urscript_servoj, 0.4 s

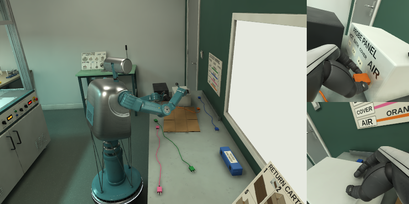R joints 70 7 -34 60 46 -43 56, 758 -9 135, 19 83 -52, 98 -22 1, 12, tips 16 28 124, 15 66 125, 6 44 74. L joints 50 5 -48 90 -25 -79 129, 675 55 54, 74 -39 -55, -47 -88 -1, 8, tips 14 -32 124, 15 -65 125, 7 -45 62. Torso joints 203. Base. Camera -436 -1513 867, 46 80 -39, 86 -51 -5
servoj([1.2273, 0.1198, -0.5861, 1.0478, 0.8063, -0.7540, 0.9796]) # right
rq_move(223) # right
set_thumb([0.016, 0.028, 0.124]) # right
set_index([0.015, 0.066, 0.125]) # right
set_middle([0.006, 0.044, 0.074]) # right
servoj([0.8801, 0.0896, -0.8369, 1.5683, -0.4318, -1.3833, 2.2451]) # left
rq_move(233) # left
set_thumb([0.014, -0.032, 0.124]) # left
set_index([0.015, -0.065, 0.125]) # left
set_middle([0.007, -0.045, 0.062]) # left
set_torso([0.203])
set_base([0.000, 0.000, 0.0000])

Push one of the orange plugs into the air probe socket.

servoj([1.2299, 0.1180, -0.5903, 1.0416, 0.7993, -0.7692, 0.9821]) # right
rq_move(221) # right
set_thumb([0.013, 0.027, 0.124]) # right
set_index([0.014, 0.067, 0.125]) # right
set_middle([0.006, 0.044, 0.075]) # right
servoj([0.8825, 0.0880, -0.8362, 1.5643, -0.4301, -1.3820, 2.2432]) # left
rq_move(255) # left
set_thumb([0.015, -0.043, 0.121]) # left
set_index([0.017, -0.054, 0.123]) # left
set_middle([0.006, -0.045, 0.062]) # left
set_base([0.000, 0.000, -0.0005])
